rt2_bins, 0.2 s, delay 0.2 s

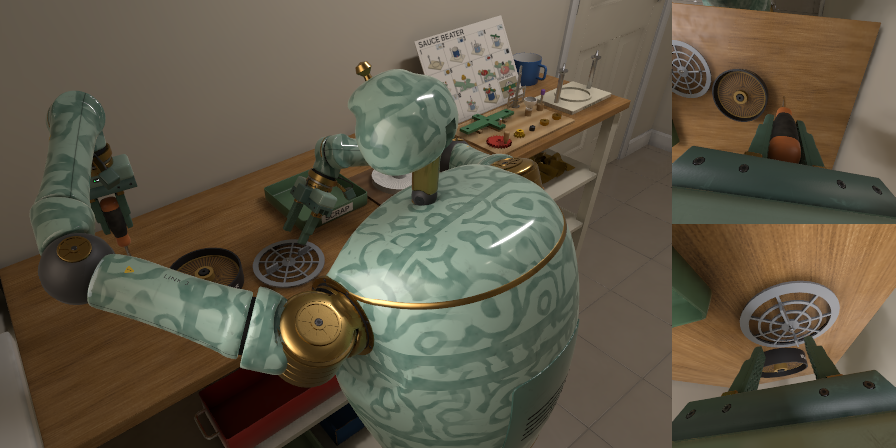R 505 -49 71, 8 60 -80, -99 15 1, 56. L 568 303 259, -1 0 -100, 28 96 0, 29. Base. Camera -285 505 797, 61 -52 -59, -68 -73 -6

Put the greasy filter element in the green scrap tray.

0 142 166 133 117 132 94 102 128 128 128 128 128 128 254 128 128 128
